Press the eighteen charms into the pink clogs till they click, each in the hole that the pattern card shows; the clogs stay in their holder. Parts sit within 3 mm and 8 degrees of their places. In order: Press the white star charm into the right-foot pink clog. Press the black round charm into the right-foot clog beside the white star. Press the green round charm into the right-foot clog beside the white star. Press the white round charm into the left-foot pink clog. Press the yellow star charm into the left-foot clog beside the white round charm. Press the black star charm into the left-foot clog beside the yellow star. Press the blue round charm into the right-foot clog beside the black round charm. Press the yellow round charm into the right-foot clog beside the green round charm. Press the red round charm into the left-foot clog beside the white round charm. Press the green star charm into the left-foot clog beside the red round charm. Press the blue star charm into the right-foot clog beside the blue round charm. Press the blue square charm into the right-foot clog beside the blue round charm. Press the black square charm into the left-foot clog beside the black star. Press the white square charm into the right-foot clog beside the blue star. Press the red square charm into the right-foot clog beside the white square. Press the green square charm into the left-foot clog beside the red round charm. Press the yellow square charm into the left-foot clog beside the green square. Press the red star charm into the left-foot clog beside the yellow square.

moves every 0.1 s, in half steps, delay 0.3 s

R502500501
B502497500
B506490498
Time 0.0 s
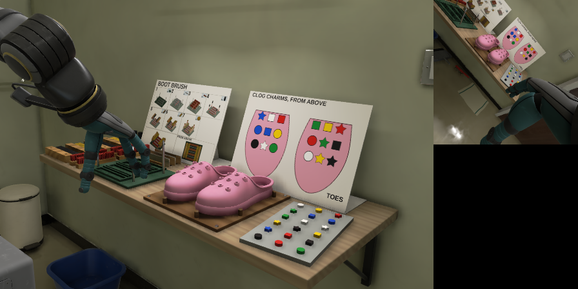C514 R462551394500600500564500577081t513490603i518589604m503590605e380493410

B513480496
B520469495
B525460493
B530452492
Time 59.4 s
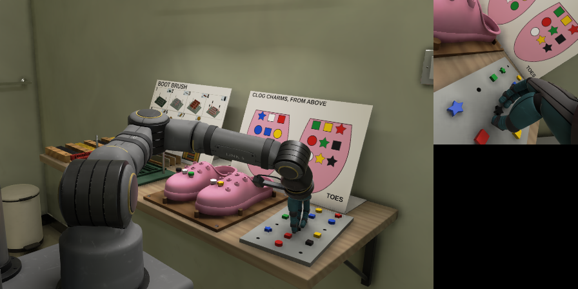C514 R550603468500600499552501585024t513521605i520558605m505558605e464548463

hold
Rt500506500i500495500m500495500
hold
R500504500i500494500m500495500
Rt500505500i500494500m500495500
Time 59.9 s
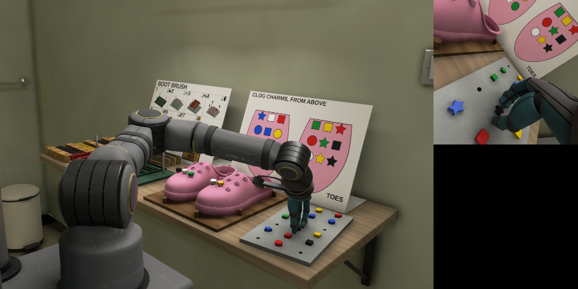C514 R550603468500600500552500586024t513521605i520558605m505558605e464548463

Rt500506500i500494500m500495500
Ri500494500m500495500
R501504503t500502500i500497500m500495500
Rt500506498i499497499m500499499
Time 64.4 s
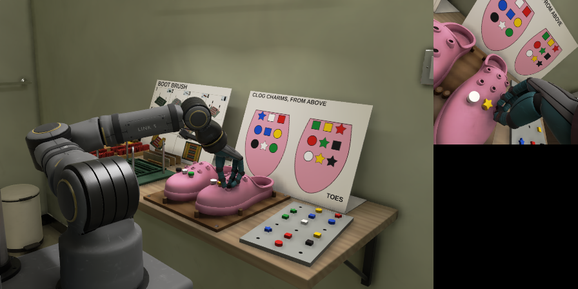C514 R510586492500600500586500551009t513527605i520549606m505549605e416554451

R503508499t503524490i498488495m499490495
R503512499t503526490i497487495m499489495
R503516499t503526489
R503520499e498512499
R504522500e499518502
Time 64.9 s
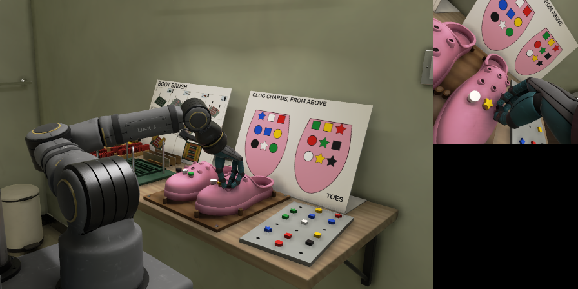C514 R510587492500600500586500551008t513528605i521548605m505548605e416554451

Ri498487495e500514500
hold
hold
hold
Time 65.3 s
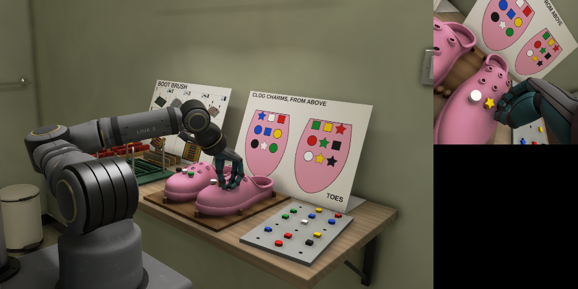C514 R510587492500600501586499551007t512528605i519548605m504547604e416555451

hold
hold
R503508499t501513496i499494498m500495498
R503498499t500499500i500499500m500499500
R503490499i500501500m500501500
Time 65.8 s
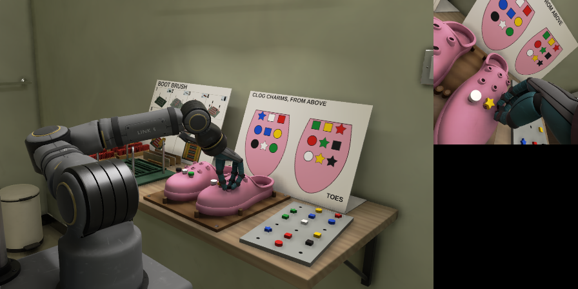C514 R510587492500600501586499551007t513528605i520548605m504547604e416556451

R504480500t500499500i500502500m500502500
R509464499500498500500t500499500i500503500m500503500
R521452495t500498500i500503500m500503500
R558456488500492500500t500494500i500508500m500507501e549470530
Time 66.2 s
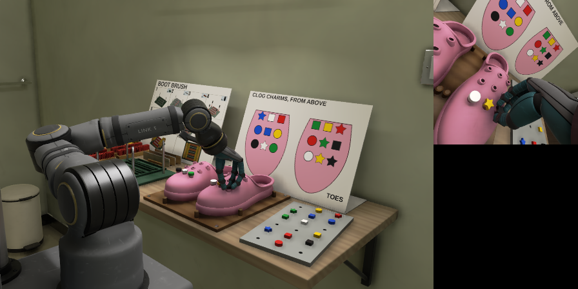C514 R510587492500600500586500551011t512525605i521549606m504549605e416555451

R595468481500488500500t500495500m501507501
R625490476500486500500i499505500
R638510472500484500500t500499500m501503500
R639526473500484500500e627478538
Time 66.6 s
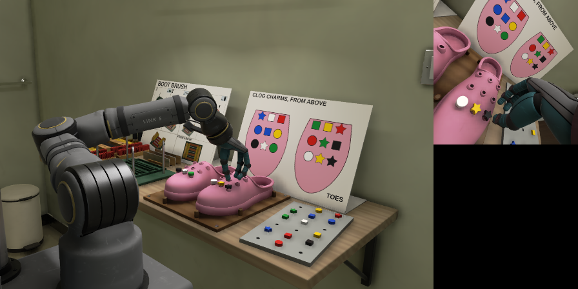C514 R515580491500600500585500553019t512522605i521554605m504553605e419551453

R640536471500484500500e634490531
R639546473501484498500e636500520
R637552474503484499500e640506509
R634556475503484499500e638510498
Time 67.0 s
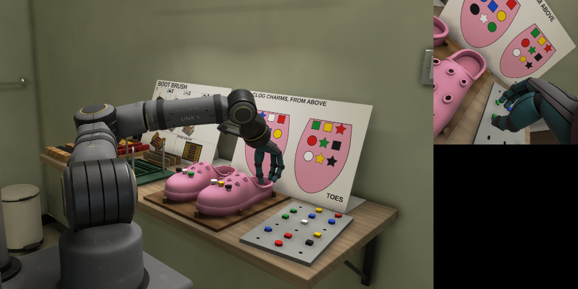C514 R536581487499600499580501560025t512520605i520558605m505558605e438545460

R628560475503484499500e635520488
R615560476501486498500e619524482
R593558480501488498500e600530479
R563552486
